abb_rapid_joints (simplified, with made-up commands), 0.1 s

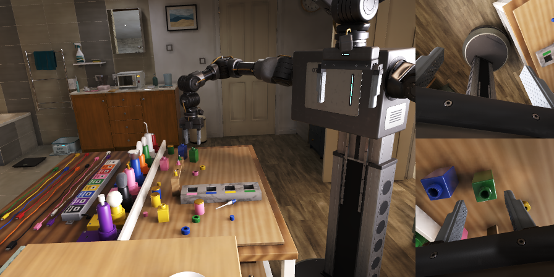R joints 117 85 -130 102 -76 0 -112, 356 -601 117, 0 0 -100, -62 78 0, 54. L joints 153 31 -119 127 -64 46 -164, 379 218 433, 1 0 -100, 23 -97 0, 110. Torso joints 764. Base. Camera 1038 647 580, -50 -81 -30, -84 54 -5
T_ROB_R: MoveAbsJ [116.6,84.8,-129.8,101.9,-76.4,-0.2,-112.3], v10, fine, tool0;
T_ROB_R: g_MoveTo 54.4;
T_ROB_L: MoveAbsJ [153.0,31.3,-118.9,126.5,-63.7,46.0,-164.1], v10, fine, tool0;
T_ROB_L: g_MoveTo 110.0;
Set_torso [763.7];
Set_base [0.0,0.0,0.0];

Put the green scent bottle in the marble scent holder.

T_ROB_R: MoveAbsJ [115.8,85.1,-129.5,102.0,-75.8,-0.7,-112.5], v40, fine, tool0;
T_ROB_L: MoveAbsJ [152.8,31.5,-118.5,126.7,-64.4,46.1,-164.2], v30, fine, tool0;
Set_base [0.1,0.0,0.0];
